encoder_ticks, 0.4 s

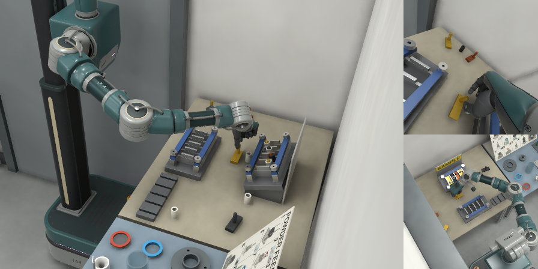R joints 76 25 -80 63 108 -66 -60, 625 -11 66, 0 0 -100, 2 100 1, 11, tips 15 28 124, 15 65 125, 6 44 74, -10 40 66, -22 39 59. Torso joints 633. Base. Camera 909 -1338 1170, -24 74 -63, 94 34 5
2914,2335,1135,2767,3280,1300,1371,11,15,28,124,15,65,125,6,44,74,-10,40,66,-22,39,59,633,0,0,2048

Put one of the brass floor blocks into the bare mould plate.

2900,2329,1136,2754,3277,1306,1358,11,15,28,125,15,65,126,6,44,74,-10,40,66,-21,39,60,633,0,0,2048
